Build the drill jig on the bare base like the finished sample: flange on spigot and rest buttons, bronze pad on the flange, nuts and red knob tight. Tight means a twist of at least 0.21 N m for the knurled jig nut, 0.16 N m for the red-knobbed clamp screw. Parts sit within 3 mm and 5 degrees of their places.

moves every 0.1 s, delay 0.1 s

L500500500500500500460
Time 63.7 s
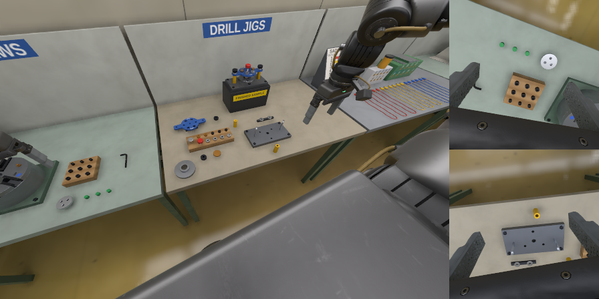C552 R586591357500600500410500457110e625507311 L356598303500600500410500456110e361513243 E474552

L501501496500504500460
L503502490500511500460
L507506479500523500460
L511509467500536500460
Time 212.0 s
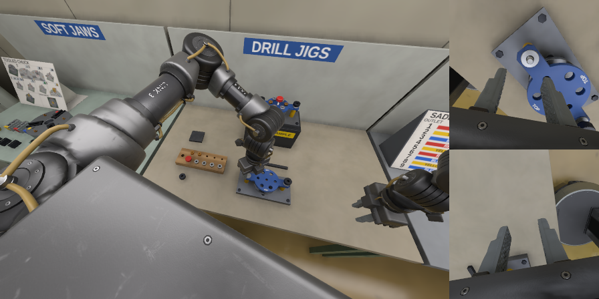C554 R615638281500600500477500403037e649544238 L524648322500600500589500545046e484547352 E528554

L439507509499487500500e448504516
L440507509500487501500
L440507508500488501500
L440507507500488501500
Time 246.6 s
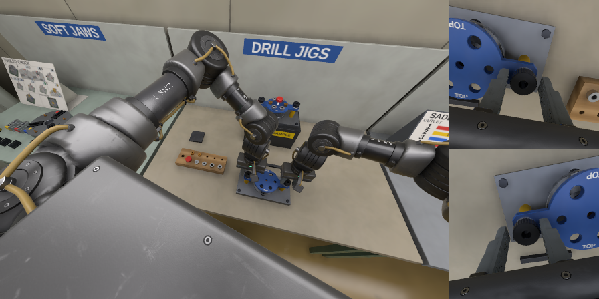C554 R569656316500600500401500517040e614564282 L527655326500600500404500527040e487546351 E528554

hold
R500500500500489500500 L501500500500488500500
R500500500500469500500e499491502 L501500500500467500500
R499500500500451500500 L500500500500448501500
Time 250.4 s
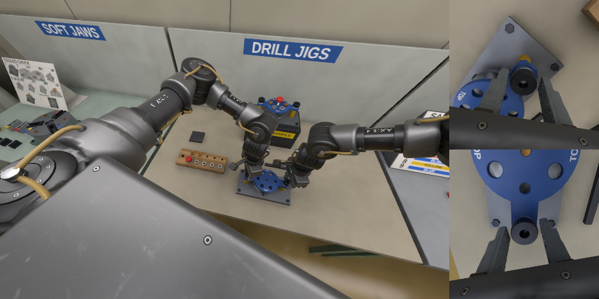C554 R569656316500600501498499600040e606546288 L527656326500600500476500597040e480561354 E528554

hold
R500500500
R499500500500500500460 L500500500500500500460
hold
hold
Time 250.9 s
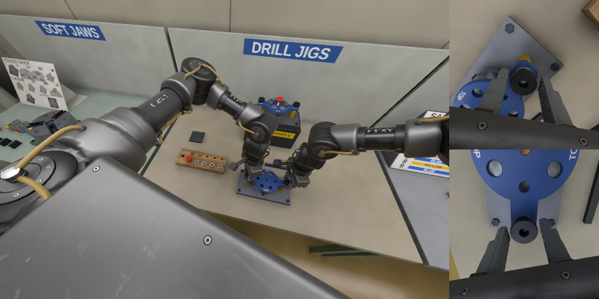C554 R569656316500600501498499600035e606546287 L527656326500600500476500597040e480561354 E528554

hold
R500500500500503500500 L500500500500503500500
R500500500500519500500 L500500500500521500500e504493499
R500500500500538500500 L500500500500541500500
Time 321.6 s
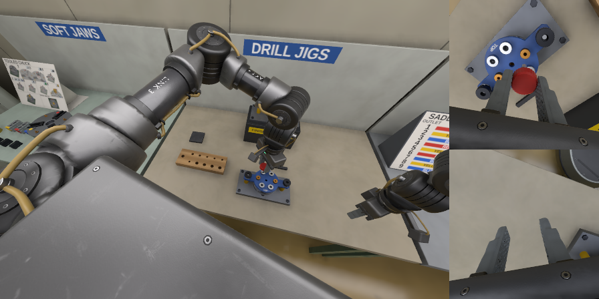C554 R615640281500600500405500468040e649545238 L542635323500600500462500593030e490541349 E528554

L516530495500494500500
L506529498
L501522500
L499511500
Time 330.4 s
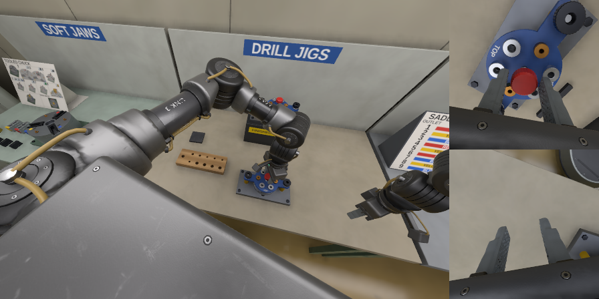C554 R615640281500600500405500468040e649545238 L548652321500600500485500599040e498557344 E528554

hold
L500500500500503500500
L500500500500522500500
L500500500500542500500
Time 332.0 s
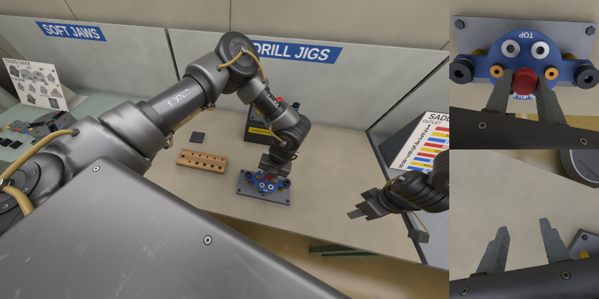C554 R615640281500600500405500468040e649545239 L548652321500600500587500451030e504543340 E528554

L501500500500560499500e500501500
L501500500500560499500e501500499
L501500500500560499500e498502502
L501500500500560499500
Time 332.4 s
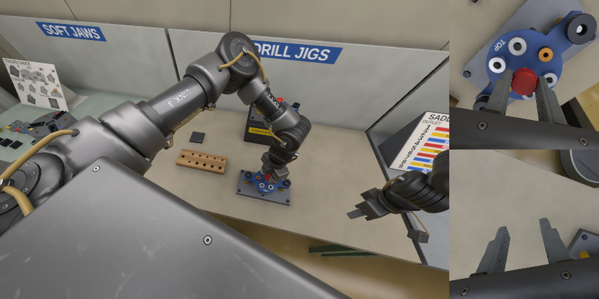C554 R615640281500600500405500468040e649545238 L548653321499600500527500404030e505543339 E528554

L501500500500561499500e498502502
L501500500500560499500
L501500500500560500500e498504502
L501500499500561500500
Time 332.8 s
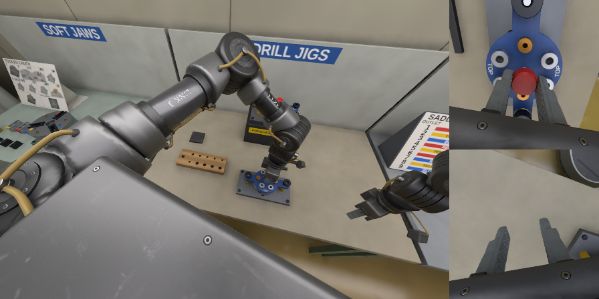C554 R615640281500600500405500468040e649545238 L548653321500600500451500413030e505543339 E528554

L501500499500561499500e498502502
L501500499500561499500
L501500499500560500500
L501500499500556500510
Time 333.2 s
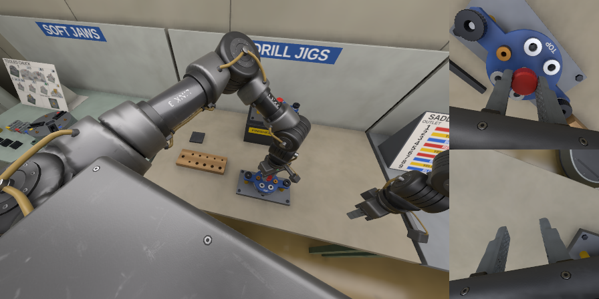C554 R615640281500600500405500468040e649545238 L548653321500600500403500474030e505543339 E528554

L500500499500539500500
hold
L500500501500504500500
L500500501500496500500
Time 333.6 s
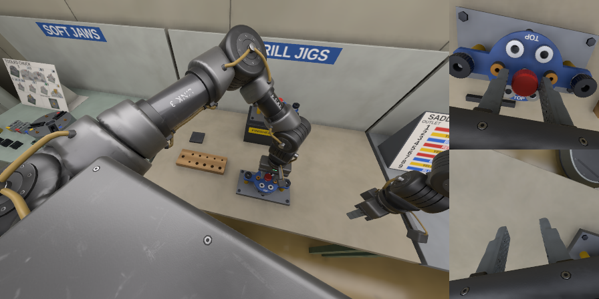C554 R615640281500600500405500468040e649545239 L548653321500600500404500527040e507539337 E528554

L499500501500478500500
L499500500500457500500
L500500500500443500500
L500500500500439500500
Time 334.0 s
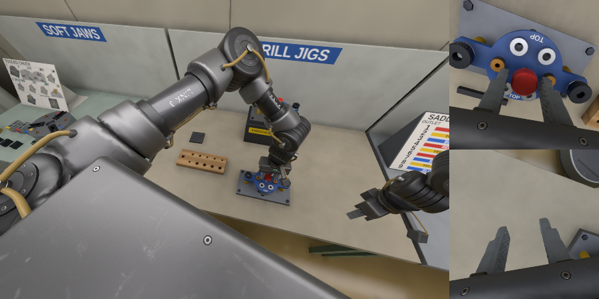C554 R615640281500600500405500468040e649545238 L548653321500600500400500503040e506541338 E528554

L500500500500439500500
L500500499500439500500
L500500500500439500500
L500500500500439500500
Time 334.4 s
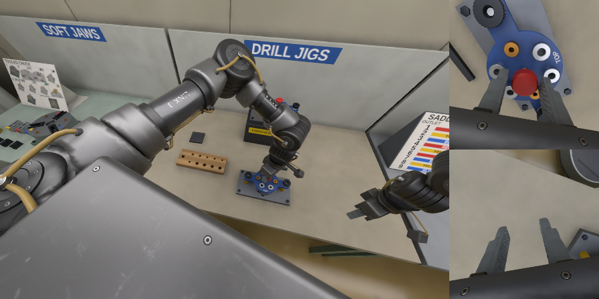C554 R615640281500600500405500468040e649545238 L548653321500600500428500430040e503547341 E528554

L499500500500440500500
L499500500500440500500
L500500500500440500500e496514503
L500500500500440500500
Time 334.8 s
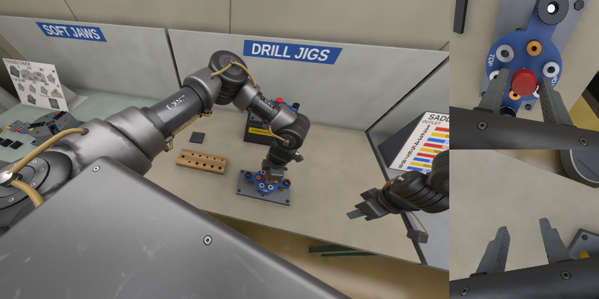C554 R615640281500600500405500468040e649545238 L548653321500600500500500400040e500554343 E528554

L500500500500439500500
L500500500500440500500
L500501500500440500500e500504500
L500500500500440500500
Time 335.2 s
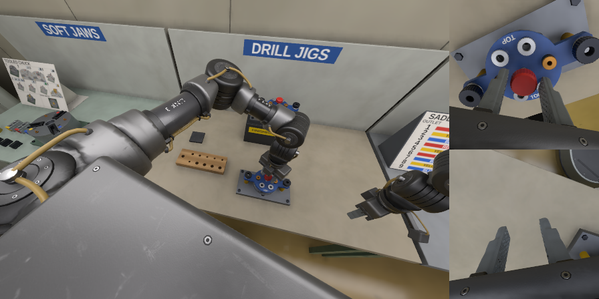C554 R615640281500600500405500468040e649545238 L548652321500600500571500430040e498559345 E528554

L500500500500439500500e502493499
L500500499499439500500
L499500500500439500500e502496499
L499500499499439500500e501501500
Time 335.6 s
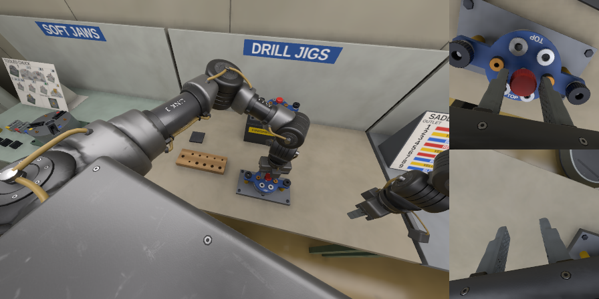C554 R615640281500600500405500468040e649545238 L548653321500600500600500501040e498558344 E528554

L500499500500439500500e500500500
L500500500499440500500e501500500
L500500500500439501500
L500500500500440501500e500497499
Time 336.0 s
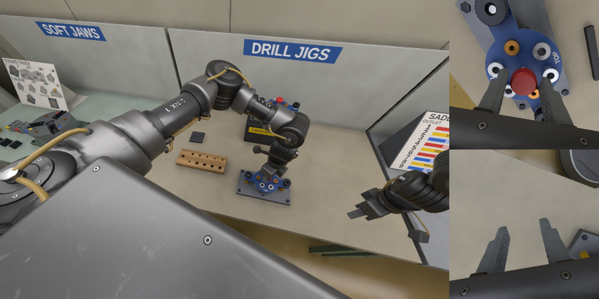C554 R615640281500600500405500468040e649545238 L548652321500600500569500572040e498558344 E528554

L500500499500439500500e499501500
L500500500500443500500e502494499
L499500500499462500500
L500499501500483500500
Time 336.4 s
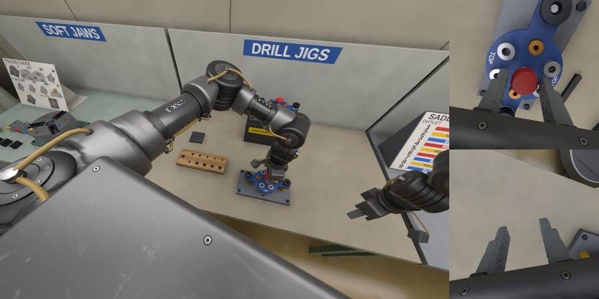C554 R615640281500600500405500468040e649545238 L548653321500600500498500600040e498558344 E528554

L500500500500496500500
hold
hold
L500500500500500500460
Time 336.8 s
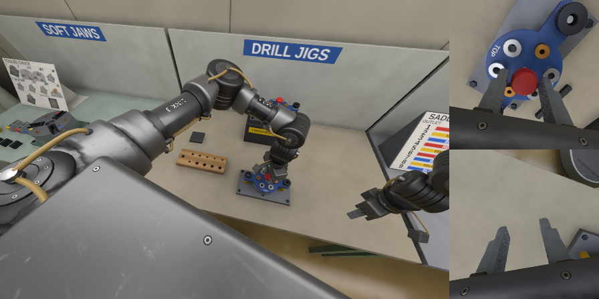C554 R615640281500600500405500468040e649545238 L548653321500600500482500598040e498558344 E528554

hold
hold
hold
hold
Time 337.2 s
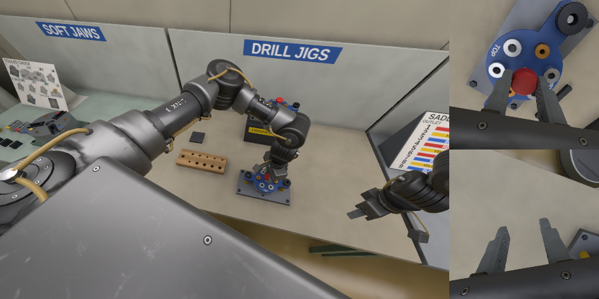C554 R615640281500600500405500468040e649545238 L548653321500600500482500598030e498558344 E528554

hold
L499500500500512500500
L499500500500533500500e502490499
L499500500500552500500
L499500500500560500500
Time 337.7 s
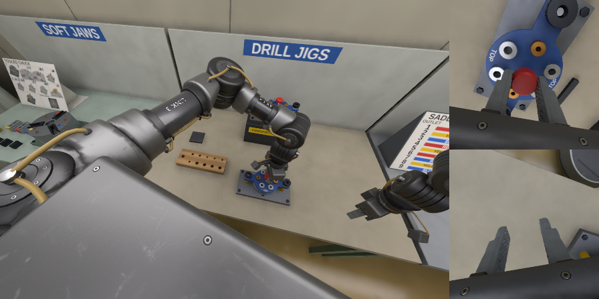C554 R615640281500600500405500468040e649545238 L548652321500600500508500600030e499557344 E528554

L499500500500560500500e506484497
L500500500500560500500
L500500500500561500500
L500500501500560499500e506482495
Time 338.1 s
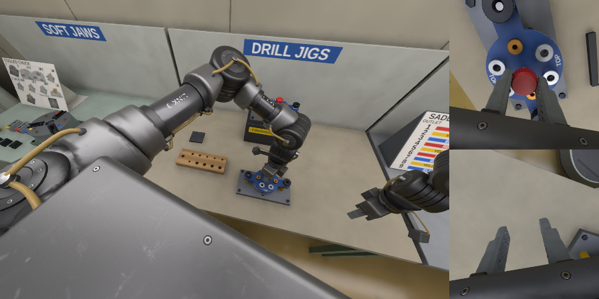C554 R615639281500600500405500468040e649545238 L548652321500600500577500564030e501550343 E528554

L500500501500560499500
L500500501500561499500
L500500501501560499500
L500500501501560499500e503494497
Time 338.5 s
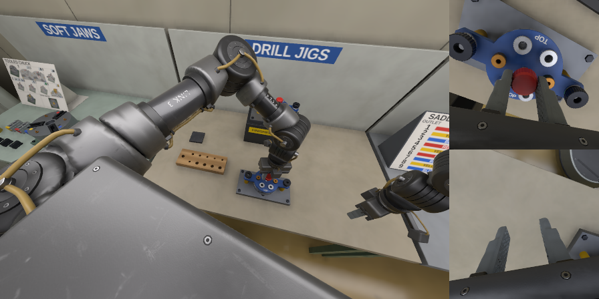C554 R615640281500600500405500468040e649545239 L548653321500600499600500490030e504545341 E528554

L501500501501560499500e501499499
L501500501500561499500e499501501
L501500501500560499500e500499500
L501500501500560499500e501499499
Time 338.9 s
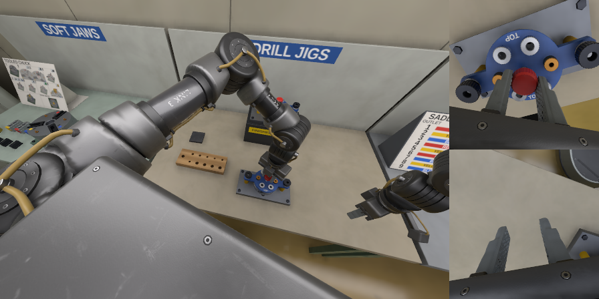C554 R615640281500600500405500468040e649545238 L548653321499600500563500423030e505543340 E528554

L501500500500561499500e499502501
L502500500500561499500
L502500500500561499500e499502501
L502500500500560499500e500501500
